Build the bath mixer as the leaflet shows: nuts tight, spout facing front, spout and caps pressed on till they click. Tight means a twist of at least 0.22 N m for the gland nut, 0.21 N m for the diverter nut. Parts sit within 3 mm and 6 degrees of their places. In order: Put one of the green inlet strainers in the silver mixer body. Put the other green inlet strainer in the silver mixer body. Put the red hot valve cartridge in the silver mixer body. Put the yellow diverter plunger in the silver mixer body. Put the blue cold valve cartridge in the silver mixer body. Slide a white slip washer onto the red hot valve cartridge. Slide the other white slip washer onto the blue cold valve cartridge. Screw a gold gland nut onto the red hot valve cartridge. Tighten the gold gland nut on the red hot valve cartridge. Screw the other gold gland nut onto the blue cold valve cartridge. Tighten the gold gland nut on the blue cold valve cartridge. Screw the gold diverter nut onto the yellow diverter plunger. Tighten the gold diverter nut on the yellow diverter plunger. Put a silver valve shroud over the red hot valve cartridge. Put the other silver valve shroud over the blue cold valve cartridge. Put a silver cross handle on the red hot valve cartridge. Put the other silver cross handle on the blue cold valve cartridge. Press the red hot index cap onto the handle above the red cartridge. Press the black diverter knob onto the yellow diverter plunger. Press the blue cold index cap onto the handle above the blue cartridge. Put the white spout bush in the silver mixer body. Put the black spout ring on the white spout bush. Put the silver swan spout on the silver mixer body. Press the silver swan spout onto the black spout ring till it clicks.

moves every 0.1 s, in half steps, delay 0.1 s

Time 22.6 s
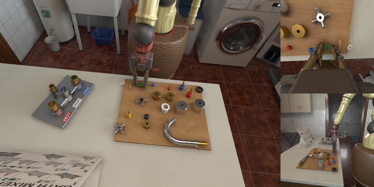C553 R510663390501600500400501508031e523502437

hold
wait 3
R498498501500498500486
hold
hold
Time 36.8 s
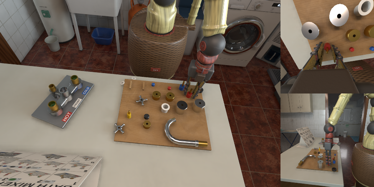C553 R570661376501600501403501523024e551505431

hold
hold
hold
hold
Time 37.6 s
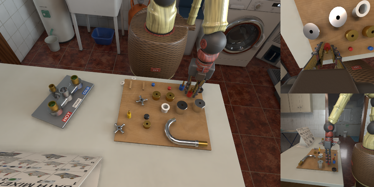C553 R570658375501600500403501523023e550504433

R409466484
R385476479
R373482476
R368482477
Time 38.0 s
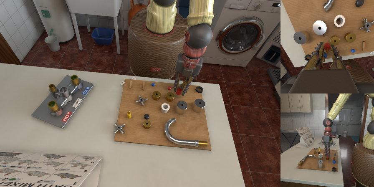C553 R552651372502600501403502523023e541500436

R368482477
R368482477
R366482476499500503500
R366480476
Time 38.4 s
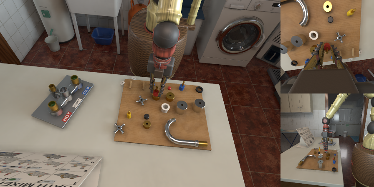C553 R524648366502600501403502523023e530500435

R366482476
R368482477
R368482477
R368482477
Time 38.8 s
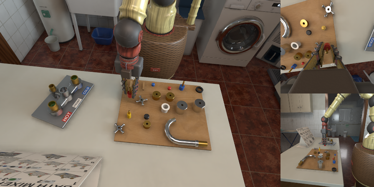C553 R495644360503600501403502523023e518502431

R367482475
R370480476
R370482476
R370482476
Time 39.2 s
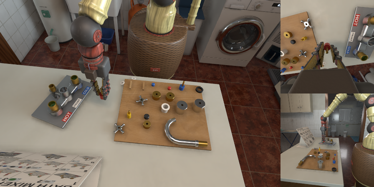C553 R470641355502600501403502523023e505507426

R372482475
R376482477
R388484479
R405486481498500501500
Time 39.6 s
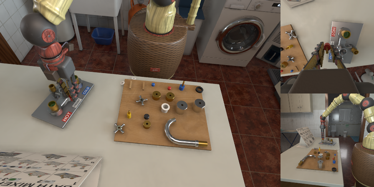C553 R438637349502600501403502523023e491515421

R428490485
R447496490
R473504497
R491510500
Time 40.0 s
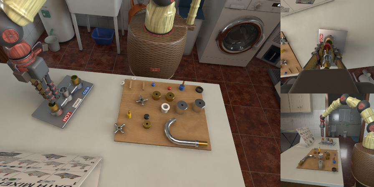C553 R421636345503600500403503523023e482522418

R501508502
hold
hold
hold
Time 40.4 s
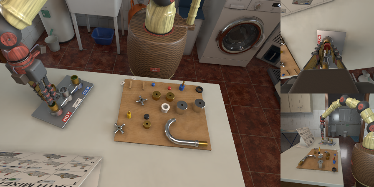C553 R420638345502600500403502523023e481524417

hold
hold
R505496502
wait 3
R502498504
R503502505503500501500
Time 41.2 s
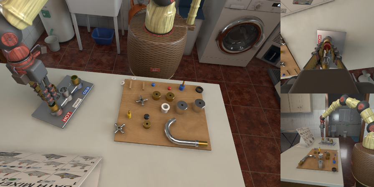C553 R420638345502600500403502523023e481524417

R505506504
R504508503
R504508503
R504506503
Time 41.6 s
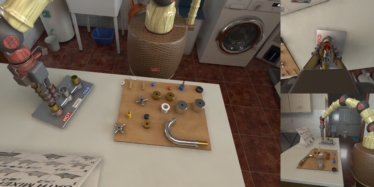C553 R420640345502600502403501523023e481525416

R504506503
R502506504
R502508504
R504510503
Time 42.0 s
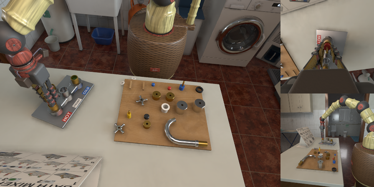C553 R420641345502600501403501523023e480525416

R504510503
R504506503
R504506503
R504506503
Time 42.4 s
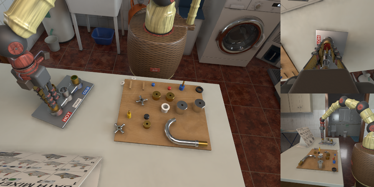C553 R420644345502600501403501523023e480526415

R504508503
R504510503
R504514503
R501496502
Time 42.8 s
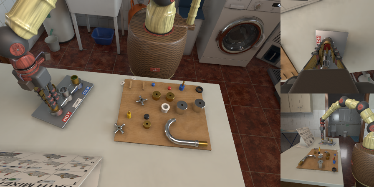C553 R420645345501600501403501523023e480527415

hold
R504498503
hold
hold
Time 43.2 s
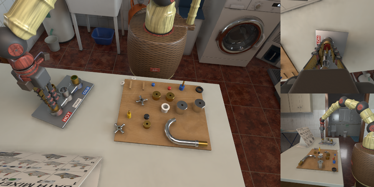C553 R420645345502600502403501523023e479527415

hold
R504498503500500500511
hold
hold
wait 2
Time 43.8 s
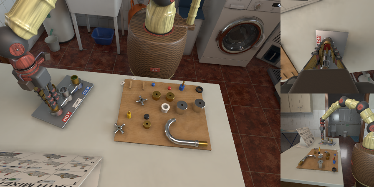C553 R420645345501600501403501523024e480527415

R502498504
hold
hold
hold
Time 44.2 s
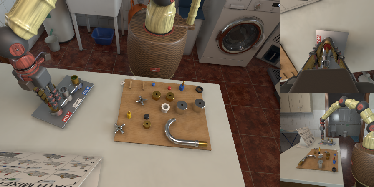C553 R420645345501600501403501523033e480527415

hold
R504482503
R504466503
R512442500500500500500
R525432500500500500494
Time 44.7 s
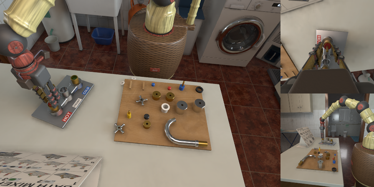C553 R420642345502600501403501523034e480525416

R549440498
R575464500
R598490499
R614510499
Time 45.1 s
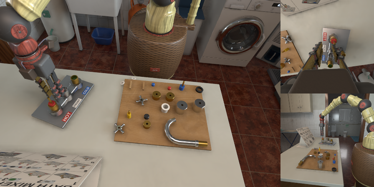C553 R430631345501600501403501523034e488517419

R624520501
R624520501
R624520501
R624522501499500498500
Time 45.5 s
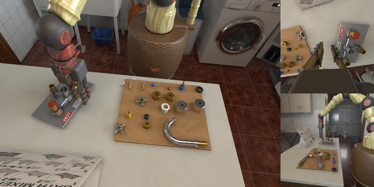C553 R456635345501600501403500523028e501511421

R621522500
R616520500
R606516499500500500500
R591516500
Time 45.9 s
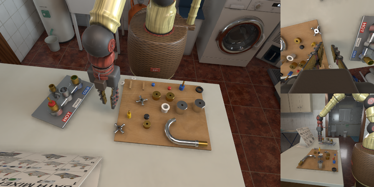C553 R482641345501600501403500523028e512508422

R567522502499500498500
R542526502
R520524503
R505518502
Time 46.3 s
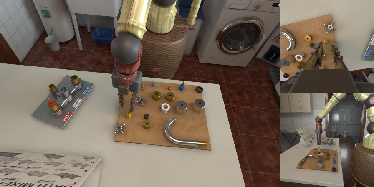C553 R497646345500600501403500523028e518508420

R500508500
hold
R499496503
hold
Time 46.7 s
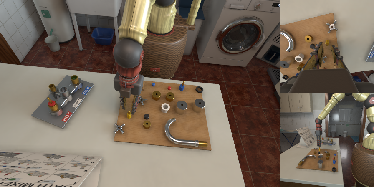C553 R498649344501600501403501523028e518510419

hold
hold
R498498501
hold
hold
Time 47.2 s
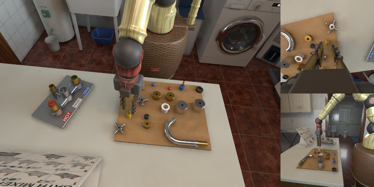C553 R498649344501600501403501523028e518509419

hold
R500510500
R501526497
R502536499
